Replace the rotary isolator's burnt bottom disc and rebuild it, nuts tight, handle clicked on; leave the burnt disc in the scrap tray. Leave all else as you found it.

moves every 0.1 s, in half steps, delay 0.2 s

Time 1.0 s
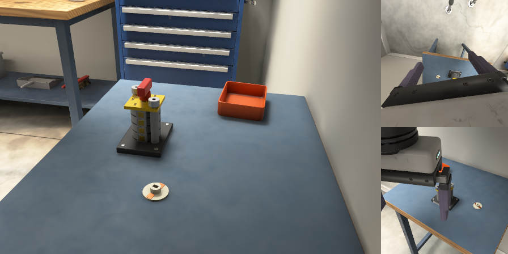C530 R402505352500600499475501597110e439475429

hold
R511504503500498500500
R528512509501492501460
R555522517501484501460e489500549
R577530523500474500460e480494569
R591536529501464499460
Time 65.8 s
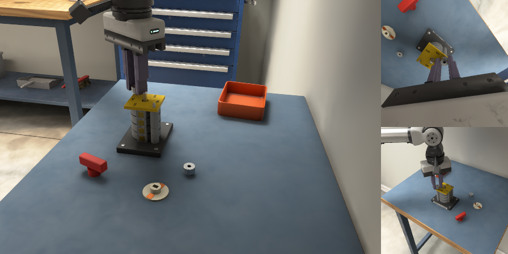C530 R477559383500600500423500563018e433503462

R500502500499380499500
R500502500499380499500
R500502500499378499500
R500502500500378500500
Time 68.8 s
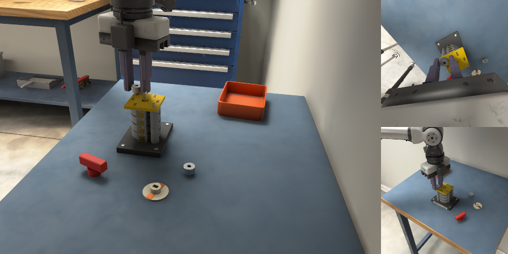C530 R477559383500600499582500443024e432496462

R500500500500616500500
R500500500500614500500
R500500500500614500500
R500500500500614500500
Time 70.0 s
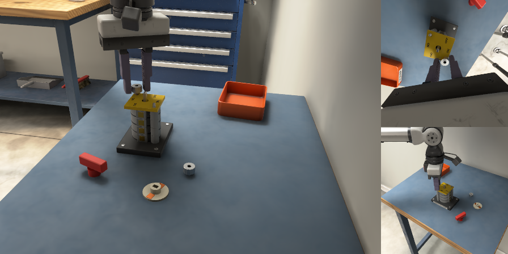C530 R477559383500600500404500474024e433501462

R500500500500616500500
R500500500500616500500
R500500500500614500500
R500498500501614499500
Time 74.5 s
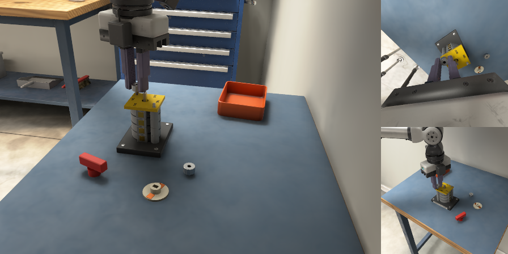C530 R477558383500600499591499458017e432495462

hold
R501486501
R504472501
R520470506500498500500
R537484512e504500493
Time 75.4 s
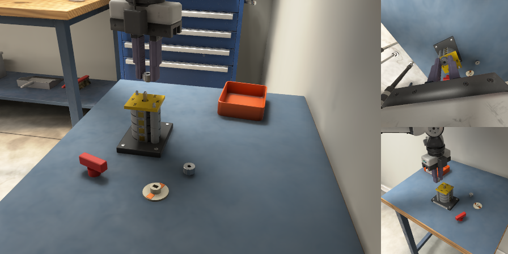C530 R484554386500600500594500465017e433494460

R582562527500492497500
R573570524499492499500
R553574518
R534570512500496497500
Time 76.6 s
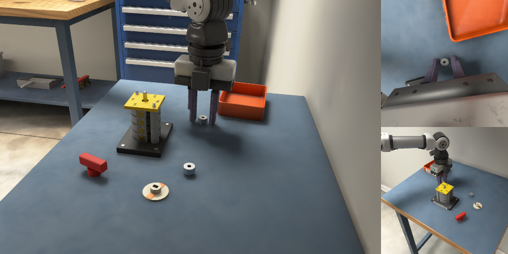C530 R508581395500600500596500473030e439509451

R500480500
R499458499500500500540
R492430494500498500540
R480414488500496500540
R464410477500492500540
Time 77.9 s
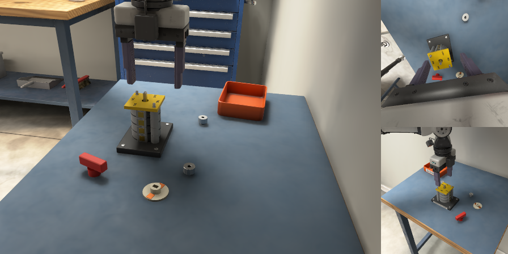C530 R484555379501600500598499483074e436493455

R496532499
R500518500
hold
hold
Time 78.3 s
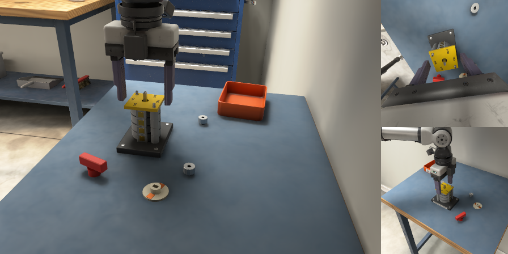C530 R481562377500600499599500483074e436496455

R500500500500498500460
R500500500500498500460
R500500500500500500460
R500500500500500500460
R500500500500500500490
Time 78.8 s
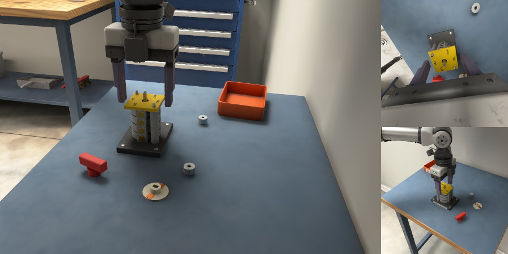C530 R481562377500600499599500484062e436497455

R500500500500500500490
R500500500500500500490
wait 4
R500482500
R500464500500502500500
R501446501500506500500
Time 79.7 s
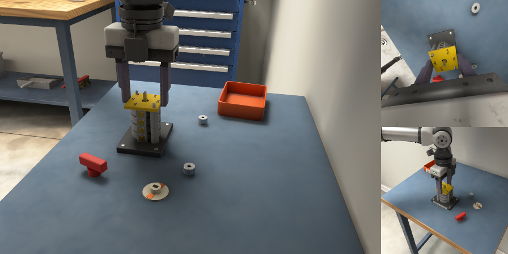C530 R481562377500600499599500484058e436497455

R500444506501510501500
R502454520501514501500
R506472535500520500500
R510504560500530500500
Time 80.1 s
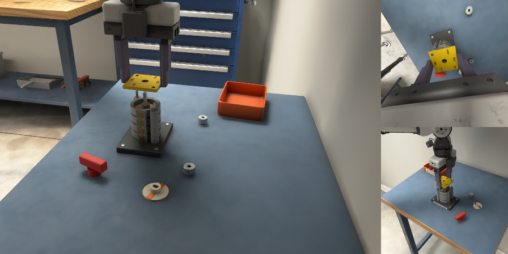C530 R482552378500600500598500479058e435492455

R513530577500542500500
R514556587500550500500
R514568584500556500500
R514580578500558500500
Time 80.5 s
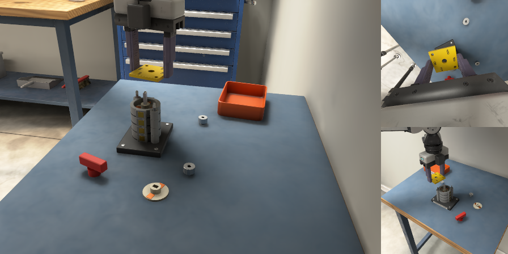C530 R484555393500600499588500453058e430495465

R513584571500554500500
R510584554500544500500
R505578534501534499500
R503560514501520499500
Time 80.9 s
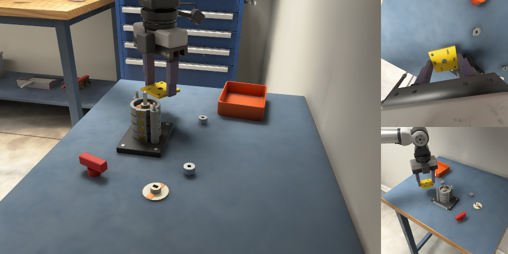C530 R486570406500600499568500427058e426502472

R500542506500510500514
R501520501
hold
hold
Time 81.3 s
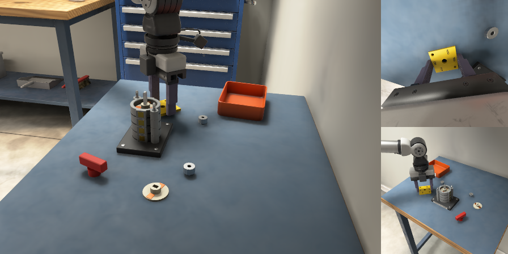C530 R486581409500600499558500418061e425508473

hold
hold
R500478500500502500500
R497454497500508500500
R497422486501520499500e501466496
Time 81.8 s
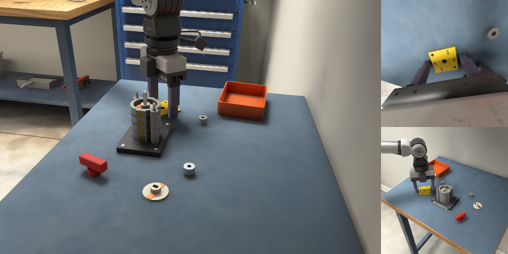C530 R486581409500600499558500418072e425508473

R493406470500534500500
R492400449500546500500
R489408430500552500500
R485426409500556500500
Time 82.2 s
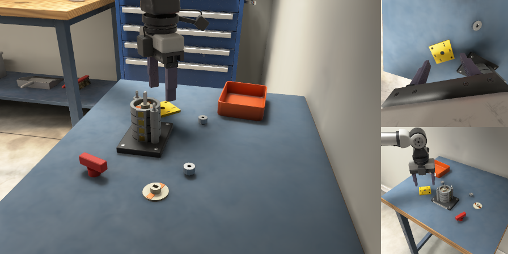C530 R486568406500600500547499412072e425503473

R483444402500556500500
R485474406500548500500
R486506422500538500500
R490546446500530500500
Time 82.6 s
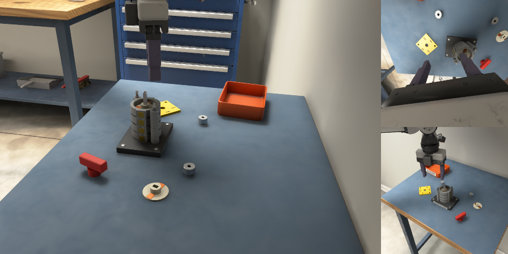C530 R483552390501600499511499401072e431495463

R495574469500526500500
R497588489499518501500
R500584497
R500566500
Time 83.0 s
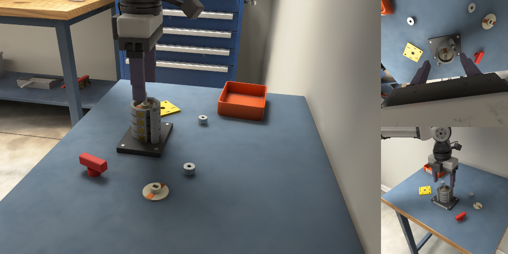C530 R481559378500600500487500401072e436498456

R500544500500500500460
R500520500501500499460
R500506500501500499460
hold
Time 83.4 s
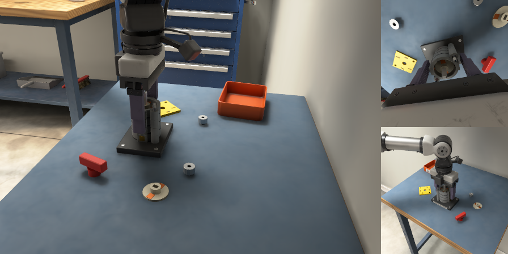C530 R481572377500600499483499401072e437505455

hold
R500500500500498500460
R500500500500498500490
R500500500500500500490
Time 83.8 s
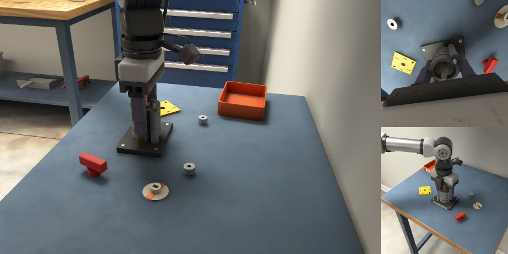C530 R481573377500600500483500401058e437505455

R500500500500500500490
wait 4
R500478500
R500456500
R500432500
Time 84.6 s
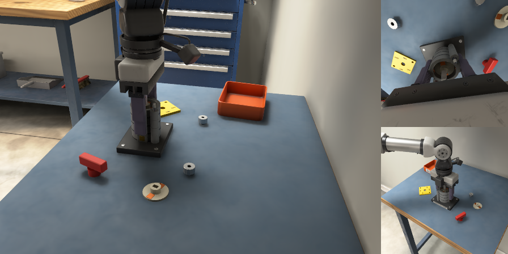C530 R481573377500600500484500401058e437505455

R500424500
R500416500
R503418500
R510430499
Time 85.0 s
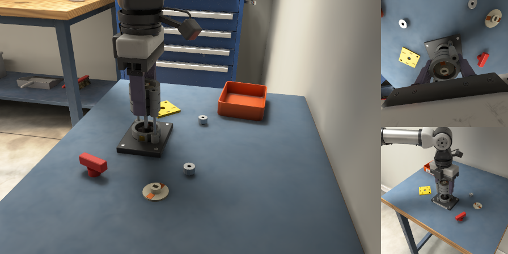C530 R481562377501600500484500401058e436500455

R521450493
R538484488
R554518484
R568554481500502500500
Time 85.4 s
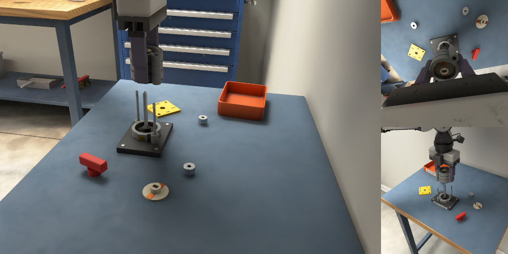C530 R484547376500600500484500401058e437493452

R575576480
R575590480
R568594481
R557590484
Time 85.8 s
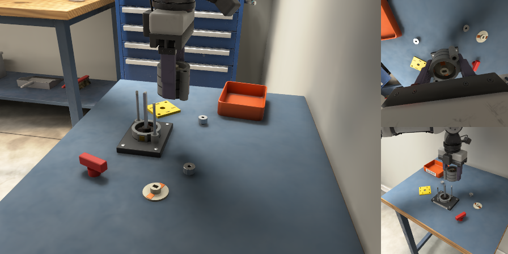C530 R498559373499600500483500401058e442500442

R546582487
R528564492
R511546497500500497515
R501522501
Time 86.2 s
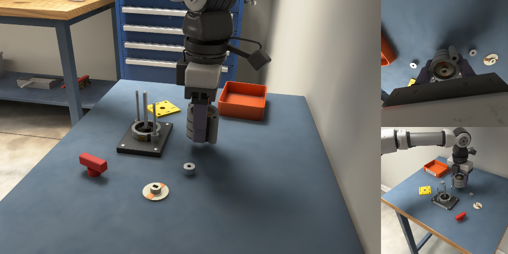C530 R508576370499600500483500401058e445510433

hold
hold
hold
hold
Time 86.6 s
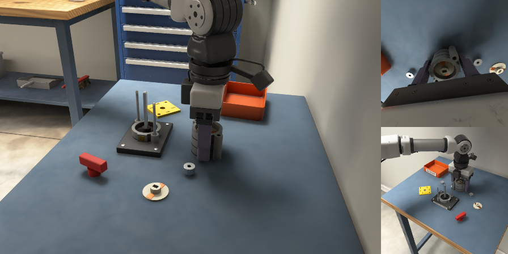C530 R509581370500600500483500401073e445511433

R500482500
R500460500
R500432500499500499500
R497416500499496496460
R484406501499490490460
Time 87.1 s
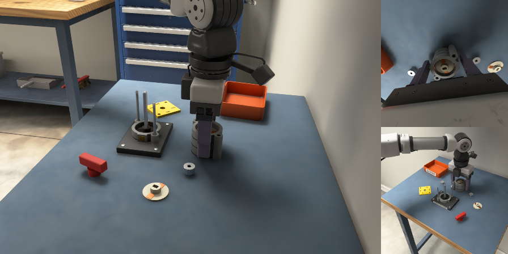C530 R509576370501600500483500401073e445507434

R469402499499482484460
R456400503498476480500e478442552
R450402503499472476460e472440552
R442408506501468472465
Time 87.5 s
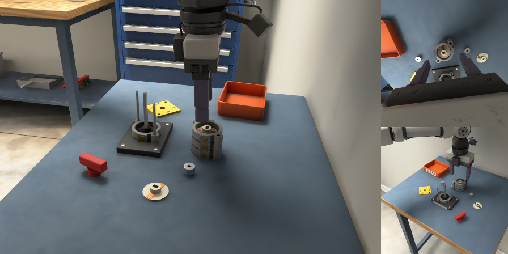C530 R506559370507600499490500401067e443499439

R436412506502466470500
R432426507502466470500
R429446507505468473500e477456519
R435478507506472477500e491490511
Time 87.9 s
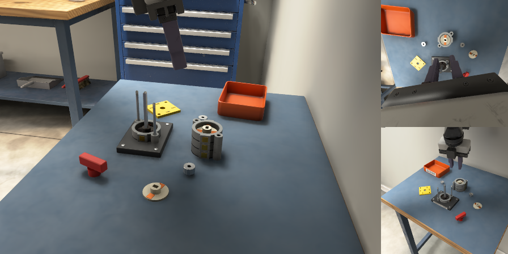C530 R495540371526596503511500401019e437485448

R445510506507476479500e501504501
R460552508509474478500
R469582508510470476500
R481602507510470476500
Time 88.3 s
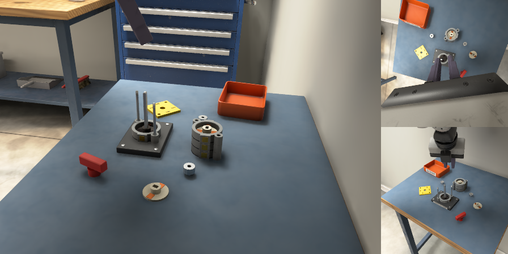C530 R482534372542590513531500405018e434480451

R490606507512472478500
R497600506512476480500e529528441
R499586504510480485500e525528445
R500564503506486489500e518526461
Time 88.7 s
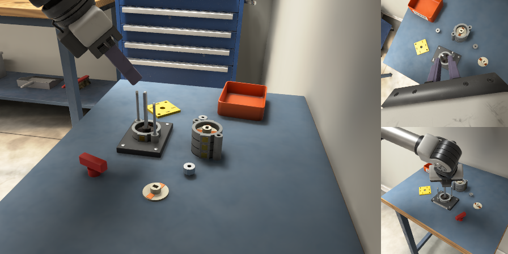C530 R478552373552581529549500413018e438484444

R499544501503492494500
R499520501
hold
R500500500
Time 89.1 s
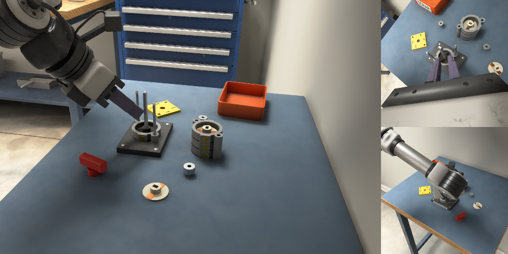C530 R477566374554574539558500418018e442490435

hold
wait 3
R511504509
R524510516
R528518520
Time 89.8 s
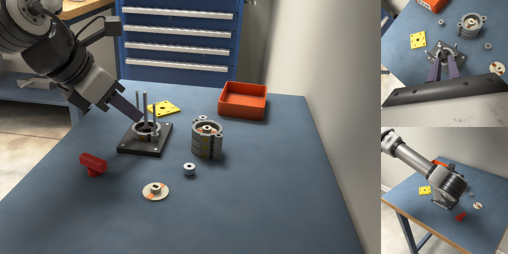C530 R477567374554574539558500419018e442490435

R525524517
R515524510
R507522504
R500518500
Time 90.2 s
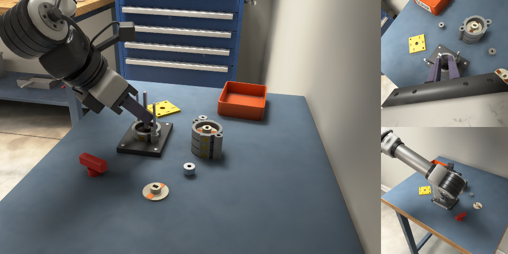C530 R482570377554574539558500419018e442492437

R500516500
R500510500
hold
hold
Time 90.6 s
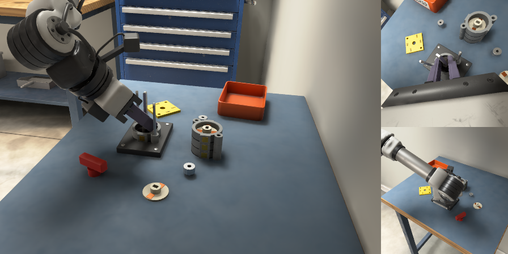C530 R483574378554574539558500419018e443494437

hold
R500500500500500500493
hold
hold
hold
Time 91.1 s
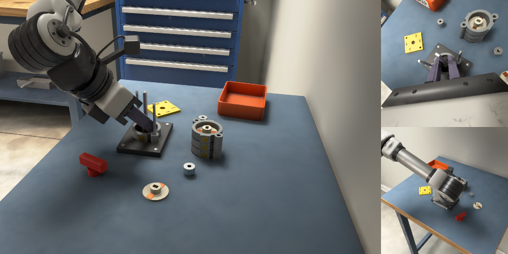C530 R483575378554574539558500419018e443494437

hold
R500500500500500500495
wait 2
R500480500
R500462500
R500446500
R500444500
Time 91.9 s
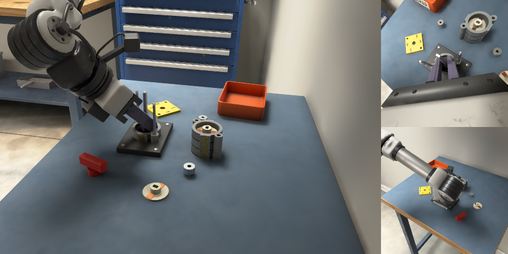C530 R483572378554574539558500419015e443494438

R500442500
R500442500
R500440500
R500438500
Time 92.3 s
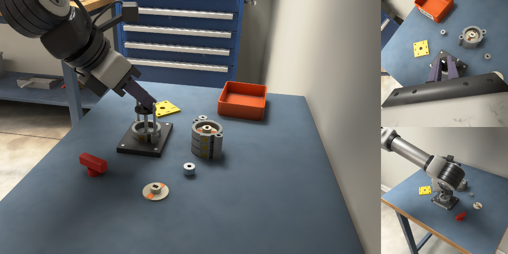C530 R483561378554575539558500419015e441488439

R506428503
R514420509
R529428522500502500500
R549452536
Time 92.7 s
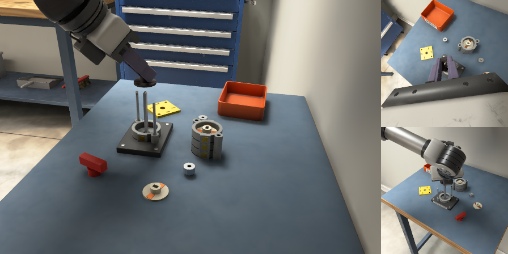C530 R483547378554575539558500419015e438481441

R571484554500504500500e488512542
R588510562e496540545
R592532570501504499500e498548544
R591542568501504499500
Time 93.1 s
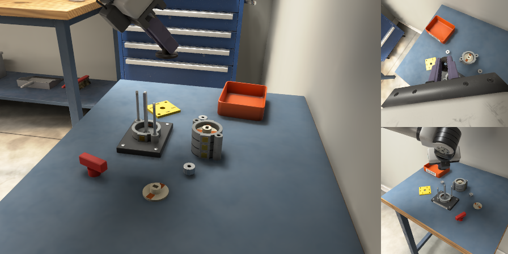C530 R497540388555575538556500417015e434480450

R588550565500506497500
R587554564
R587560564499504499500
R585560562500504500500
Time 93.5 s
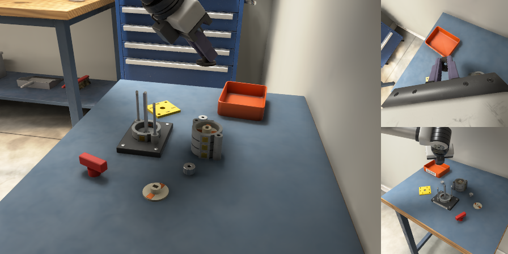C530 R512548401556574537554500416015e434486454

R578560558500504500500
R568554548
R552542536
R534528523500502500500
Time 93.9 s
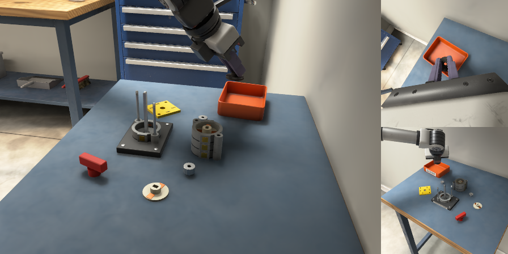C530 R528560413556575536553501415015e435495456

R515514510
R506506503
hold
hold
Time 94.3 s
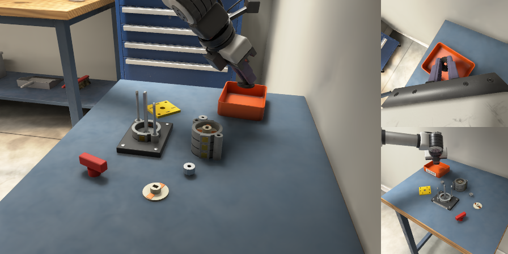C530 R534565418557575535552501415015e436499456

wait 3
R497516500
R497536500
R497552500
R499554501
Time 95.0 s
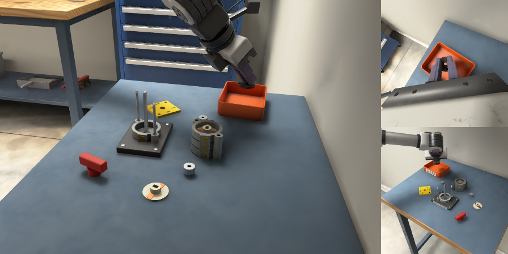C530 R534566418557575535552501415015e436500456

R499544501
R500530500499502499513
R500514500
hold
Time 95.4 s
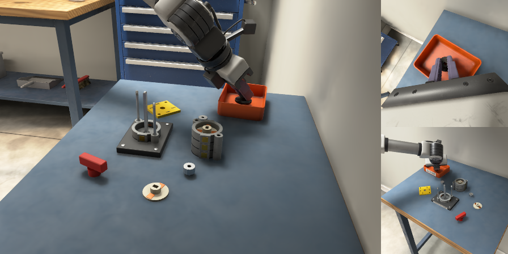C530 R534576418557575535552501415015e437505455

hold
hold
hold
hold
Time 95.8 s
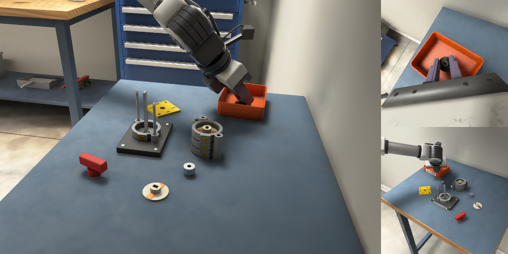C530 R534578418557574534551500414028e437507456

hold
R500480500
R499460499
R497440494e497458500
R492436486500502500503e497458500
R478442463500504500500
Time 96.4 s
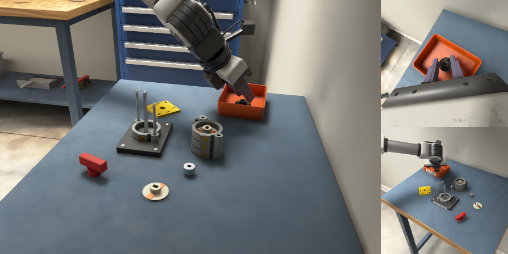C530 R534573418557574534551500414028e436502456

R460458438500506500500
R449474416500506500500
R442486406501508501500
R441494401501510501500
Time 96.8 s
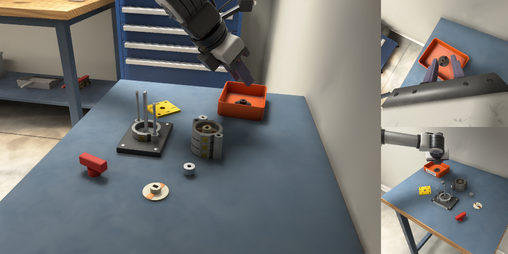C530 R530563411558574533549500413031e436497456

R441498401500510500500
R441502401500510500500
R440506400500510500500
R440510403500512500500
